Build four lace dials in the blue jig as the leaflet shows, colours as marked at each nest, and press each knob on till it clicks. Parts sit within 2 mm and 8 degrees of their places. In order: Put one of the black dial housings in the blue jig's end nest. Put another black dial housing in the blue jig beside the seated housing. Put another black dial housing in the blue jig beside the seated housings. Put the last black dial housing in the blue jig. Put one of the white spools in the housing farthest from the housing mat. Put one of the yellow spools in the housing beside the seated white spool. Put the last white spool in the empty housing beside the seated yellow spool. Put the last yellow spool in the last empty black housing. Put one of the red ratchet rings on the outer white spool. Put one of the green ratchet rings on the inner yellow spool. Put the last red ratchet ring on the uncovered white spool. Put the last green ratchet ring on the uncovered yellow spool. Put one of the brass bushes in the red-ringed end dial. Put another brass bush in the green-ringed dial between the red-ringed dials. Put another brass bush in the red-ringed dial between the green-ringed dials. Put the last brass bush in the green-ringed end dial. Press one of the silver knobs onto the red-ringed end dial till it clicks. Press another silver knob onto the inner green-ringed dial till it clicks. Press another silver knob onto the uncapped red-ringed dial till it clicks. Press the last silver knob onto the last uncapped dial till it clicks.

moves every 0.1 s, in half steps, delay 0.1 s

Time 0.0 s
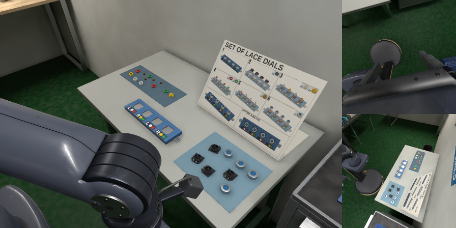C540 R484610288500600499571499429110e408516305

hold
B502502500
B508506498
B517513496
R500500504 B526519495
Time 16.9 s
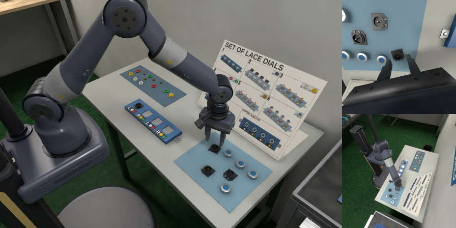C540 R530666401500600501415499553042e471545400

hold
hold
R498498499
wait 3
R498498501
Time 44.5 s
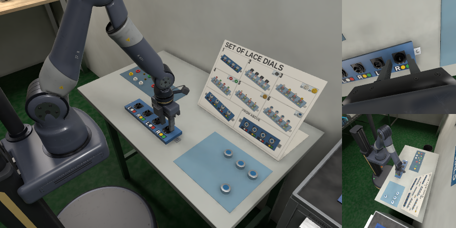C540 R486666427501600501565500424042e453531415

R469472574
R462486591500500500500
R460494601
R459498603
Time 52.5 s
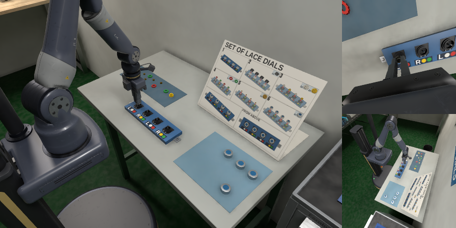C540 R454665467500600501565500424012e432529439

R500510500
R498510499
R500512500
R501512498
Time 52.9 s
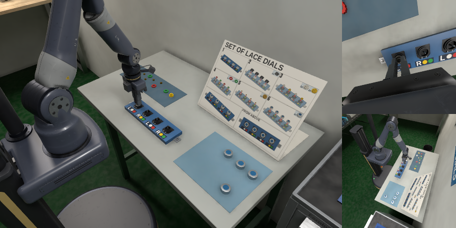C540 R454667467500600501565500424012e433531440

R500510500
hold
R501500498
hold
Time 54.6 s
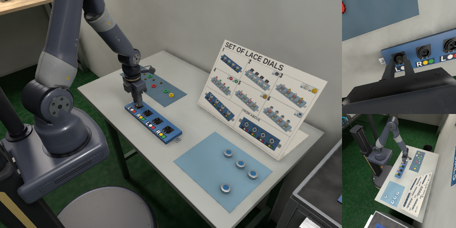C540 R454667467500600501565500424025e434531441

R544468522
R562480532
R574488539
R578494540
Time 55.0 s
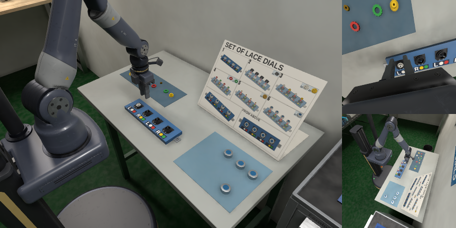C540 R467661474500600501565500424025e436531439

R578498540
R581504543
R580510543
R564518532
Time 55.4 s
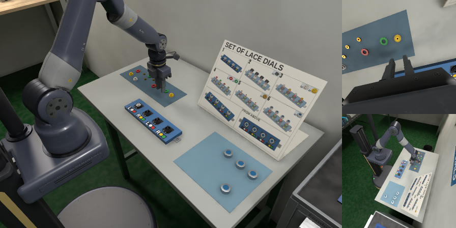C540 R482662483500600500565500424025e443537442

R547522523
R527522514
R511518505
R502510501
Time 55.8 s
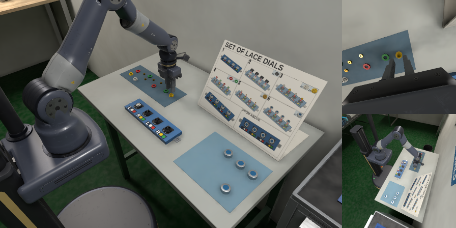C540 R491667487500600500565500424025e450545447

hold
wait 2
R501498498
R501504498
R499512498
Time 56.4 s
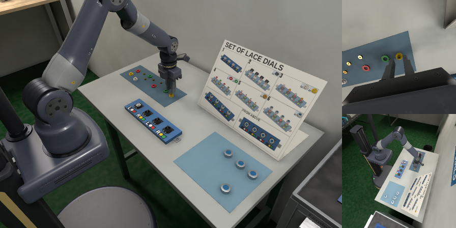C540 R491667487500600501565500424025e450545447

R499518498
R499520498
R500516500
R500508500
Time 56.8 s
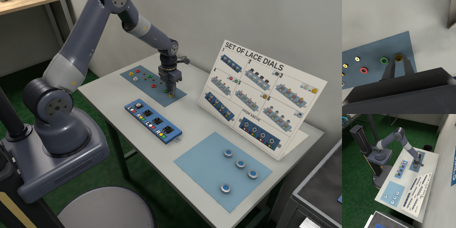C540 R491671487500600500565500424025e452548448

R499504498
hold
R499500498500500500484
hold
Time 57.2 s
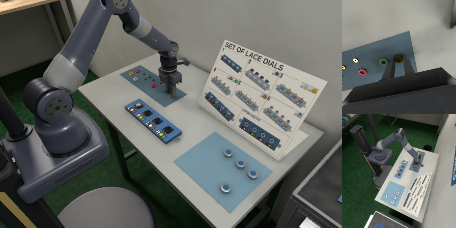C540 R491673487500600501565500424025e452549449

hold
hold
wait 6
R499496498
hold
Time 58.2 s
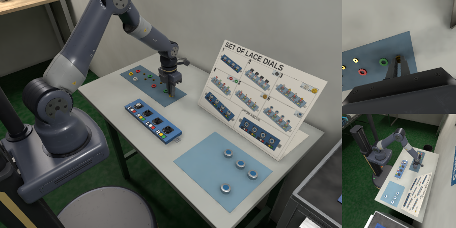C540 R491672487500600500565500424012e452548449

R499498498
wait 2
R499482498
R497466495
R490454485
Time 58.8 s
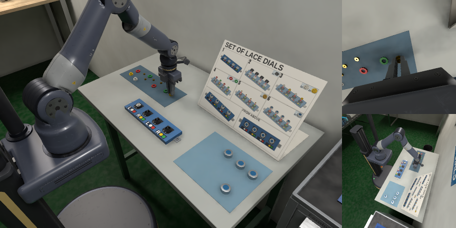C540 R491669487500600501565500424012e451546447

R479452471
R464460451
R450474434
R445488427
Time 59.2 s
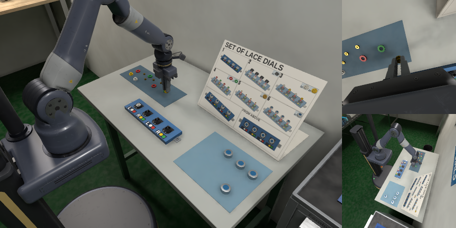C540 R483661477501600501564500424012e445536440

R444496424500500500500
R442500424
R444502426
R452504435
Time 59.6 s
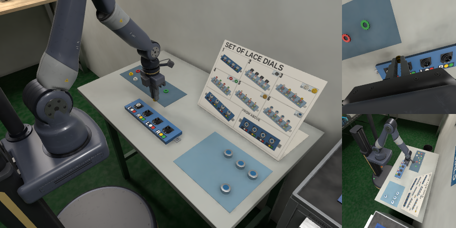C540 R472661463501600501565500424012e440530434

R460508448500500500500
R476510466
R487510480
R494508490
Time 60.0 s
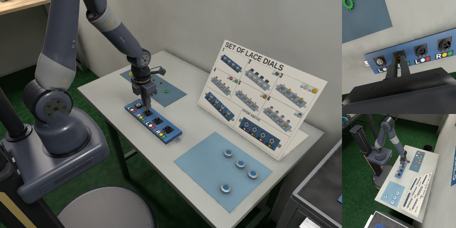C540 R465662454501600501565500424012e437527429

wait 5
R500500500
hold
hold
hold
